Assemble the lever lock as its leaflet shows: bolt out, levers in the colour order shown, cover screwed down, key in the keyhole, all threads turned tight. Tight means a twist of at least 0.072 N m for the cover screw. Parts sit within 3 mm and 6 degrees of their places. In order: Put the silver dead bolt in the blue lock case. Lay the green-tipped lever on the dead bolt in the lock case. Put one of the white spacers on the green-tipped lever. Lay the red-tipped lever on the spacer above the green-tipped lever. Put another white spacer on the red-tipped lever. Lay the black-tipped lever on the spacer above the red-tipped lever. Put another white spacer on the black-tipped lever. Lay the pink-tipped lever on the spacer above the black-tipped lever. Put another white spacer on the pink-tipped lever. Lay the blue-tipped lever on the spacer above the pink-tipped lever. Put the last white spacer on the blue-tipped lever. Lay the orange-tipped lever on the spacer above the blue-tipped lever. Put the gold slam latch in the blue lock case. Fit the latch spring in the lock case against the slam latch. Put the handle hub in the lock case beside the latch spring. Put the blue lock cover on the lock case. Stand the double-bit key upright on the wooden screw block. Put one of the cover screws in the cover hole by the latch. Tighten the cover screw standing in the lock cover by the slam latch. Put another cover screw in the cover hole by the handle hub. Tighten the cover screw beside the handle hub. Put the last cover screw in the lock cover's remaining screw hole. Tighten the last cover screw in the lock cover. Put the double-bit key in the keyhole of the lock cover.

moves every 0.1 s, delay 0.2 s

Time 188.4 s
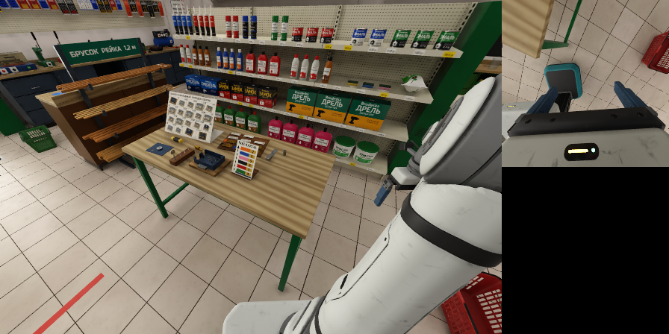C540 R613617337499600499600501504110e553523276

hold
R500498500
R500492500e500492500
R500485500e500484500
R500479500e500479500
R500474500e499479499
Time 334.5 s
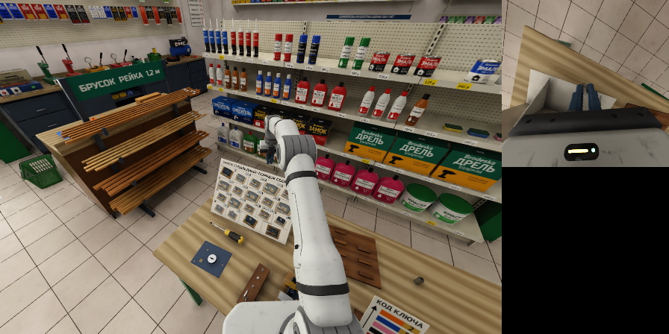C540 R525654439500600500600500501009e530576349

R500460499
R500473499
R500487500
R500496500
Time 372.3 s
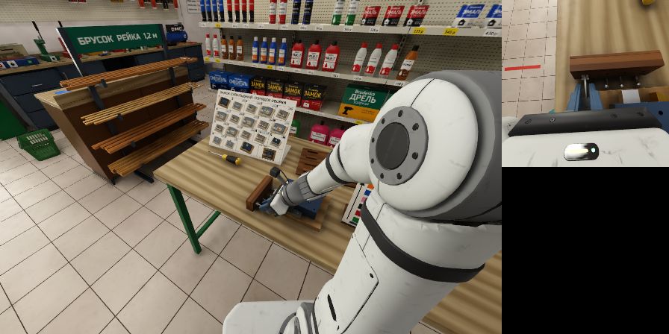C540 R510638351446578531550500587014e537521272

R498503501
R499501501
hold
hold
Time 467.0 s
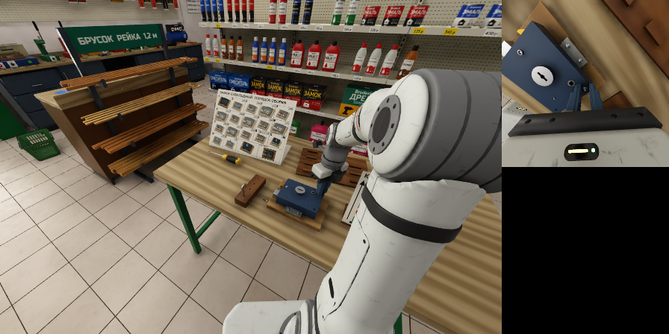C540 R564628360500600499586501551015e543523282

R500500500500440500500
R500500500500440500500
R500500500500440500500
R500500500500440500500
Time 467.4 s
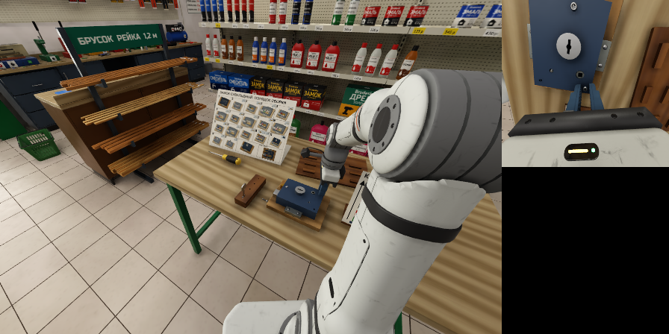C540 R564628360499600499514501599015e543523282

R500499500500440500500
R500499500500445500485
R500500500500466500500
R500500500500493500500
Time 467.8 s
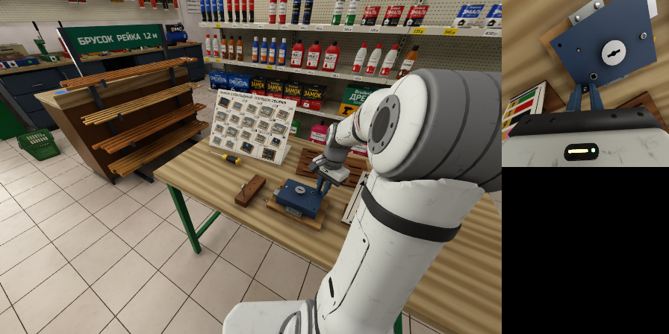C540 R564629360500600499432501573015e543523283

R500500500501523500500
R500500500501546500500
R500500500500557500500
R500500500500559500500
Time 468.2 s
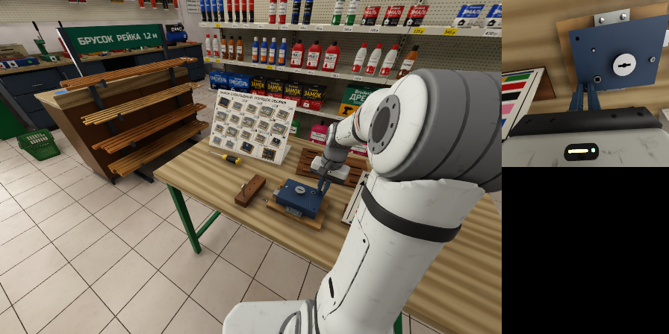C540 R564628360500600499422500562008e543523282

R500500500500559500500
R500500500500560500500
R500500500500560500500
R500500500500560500500
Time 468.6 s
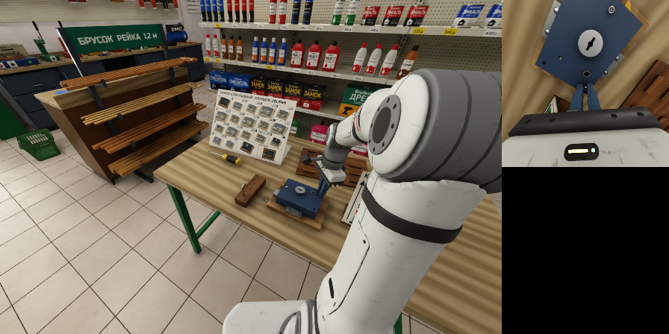C540 R564628360500600499496501600008e543523282

R500500500500560500500
R500500500500560500500
R500500500500560500500
R500500500500560500500
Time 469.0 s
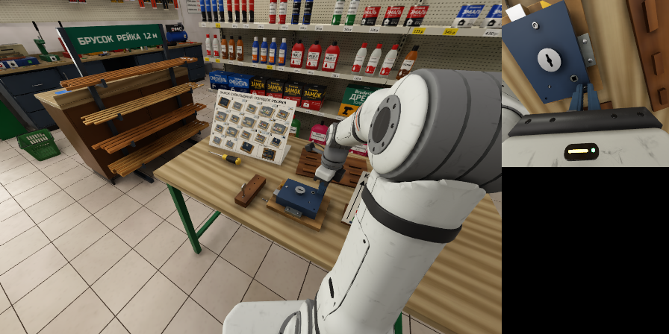C540 R564628360500600499576501565008e543523282

R500500500500559500500
R500500500500559500500
R500500500500560500500
R500500500501560500500
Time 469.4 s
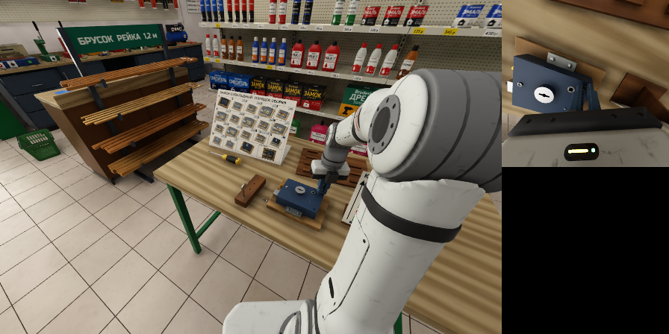C540 R564628360500600499598500483008e543523283

R500500500501560500500
R500500500500560500500
R500500500500560500500
R500500500500560500500
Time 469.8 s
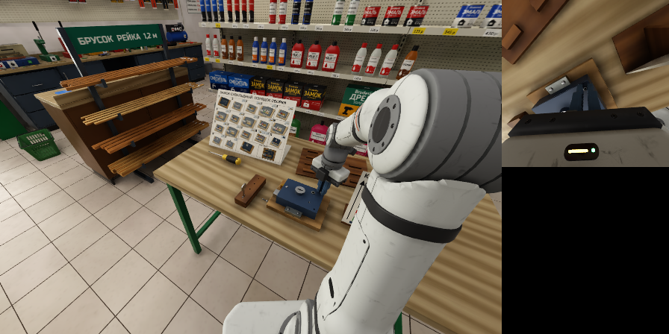C540 R564629360500600499548499412008e543523282

R500500500500560500500
R500500500500560500500
R500500500500560500500
R500500500501559500500
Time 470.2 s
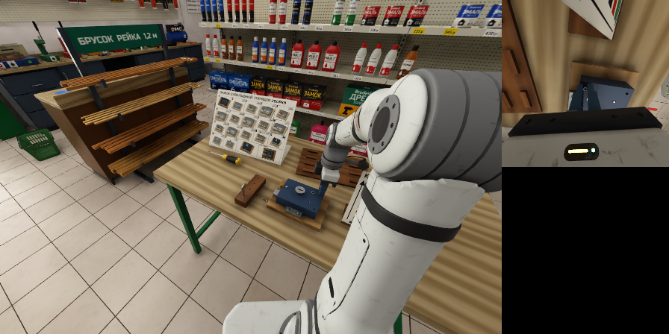C540 R564629360500600499462499408008e543523283

R500500500500559500500
R500500500500556500500
R500500500500535500500
R500500500500513500500
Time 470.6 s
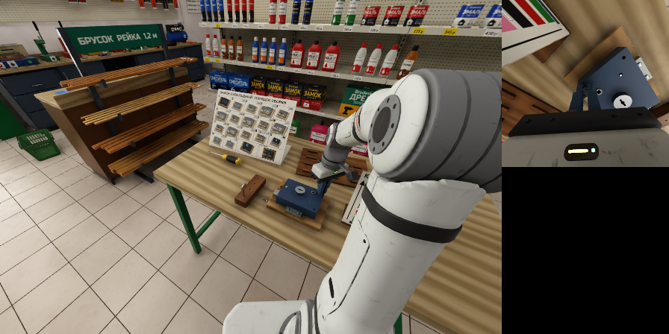C540 R564629360499600499404499471008e543523283

hold
hold
R500500500500499500510
R500500500500494500507
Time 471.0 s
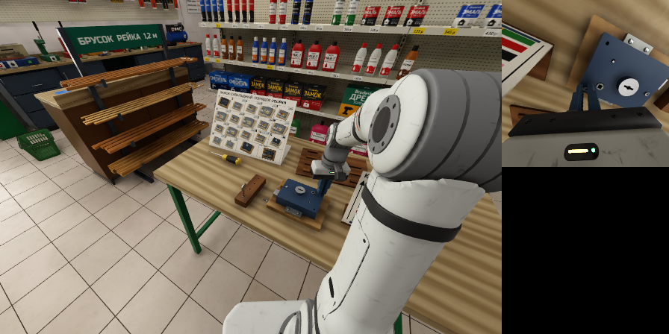C540 R564629360499600499400499503008e543523283

R500500500500474500500
R500500500500454500500
R500500500500444500500
R500500500500441500500
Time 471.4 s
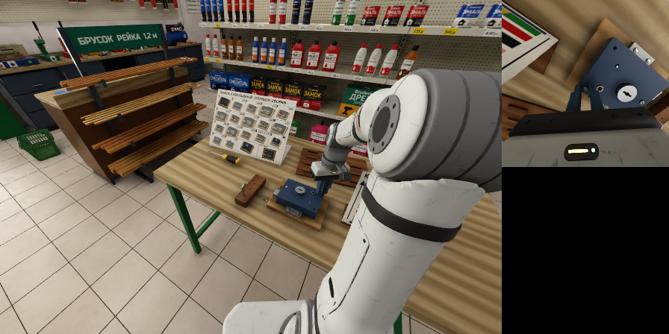C540 R564629360499600499403499477015e543523283

R500500500500440500500
R500500500500440500500
R500500500500440500500
R500499500500440500500
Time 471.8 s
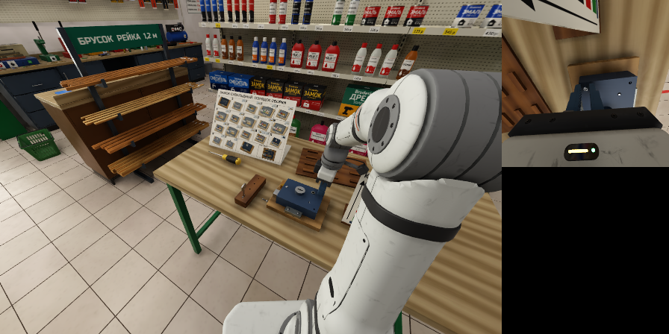C540 R564629360500600499456499410015e543523283

R500499500500441500500
R500500499500441500500
R500500499500440500500
R500500500500440500500
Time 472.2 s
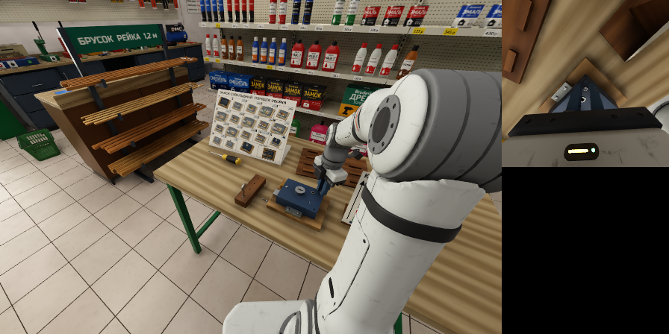C540 R564629360500600499542499409015e543523282

R500500500499440500500
R500500500499440500500
R500500500500440500500
R500500500500440500500
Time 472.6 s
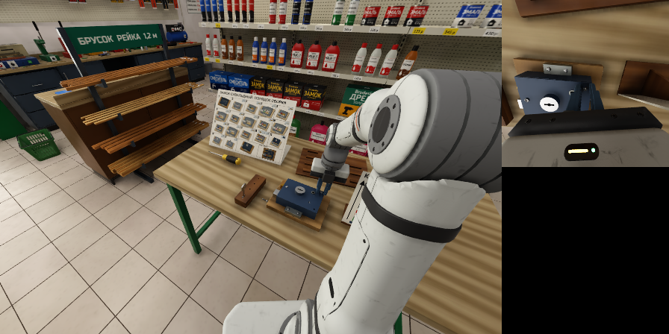C540 R564629360500600499597500476015e543523282

R500500500500441500500
R500500500500441500500
R500500500500440500500
R500499500500440500500
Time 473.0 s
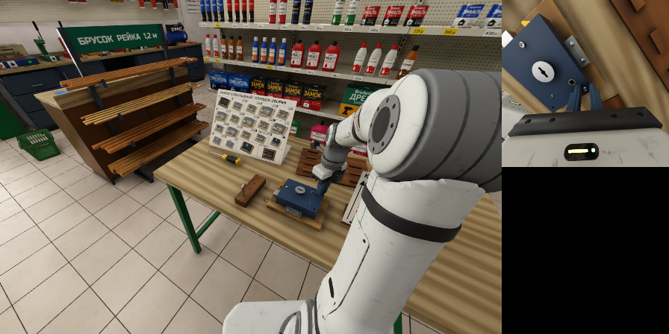C540 R564629360500600499580501560015e543523283

R500499500500440500500
R500500500500440500500
R500500500500440500500
R500500500500440500500
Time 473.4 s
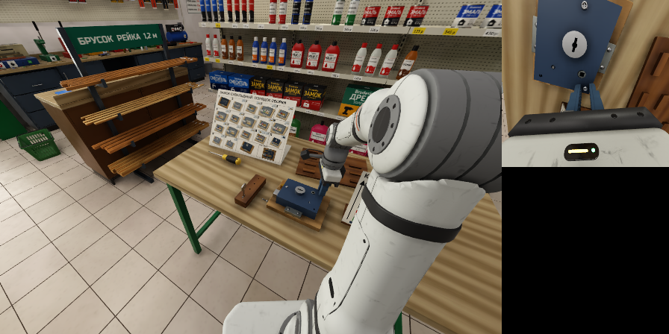C540 R564629360500600499503501600015e543523283

R500500500500440500500
R500500500500445500485
R500500500500466500500
R500499500500493500500
